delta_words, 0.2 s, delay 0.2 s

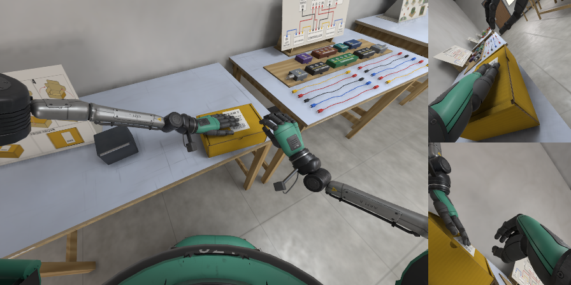R 171 399 368, -33 41 85, -34 -89 30, 14, tips 15 32 124, 21 61 125, 4 61 125, -12 62 121, -28 64 109. L 10 511 401, 25 96 15, -85 29 -44, 32, tips 56 -104 74, 26 -145 94, 5 -157 98, -17 -147 95, -40 -123 85. Base. Head 1 48. Camera 1326, 0 80 60, 100 0 0

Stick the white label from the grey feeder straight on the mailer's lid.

R right 15 up 5 away 6 tipaway 0 close 1t500501500i500500500m500500499r500500500l501499500 L left 5 up 12 tipnear 2 ccw 1 tipleft 1 close 6t500500500i500502503m497510511r497509510l500500500 B500500500
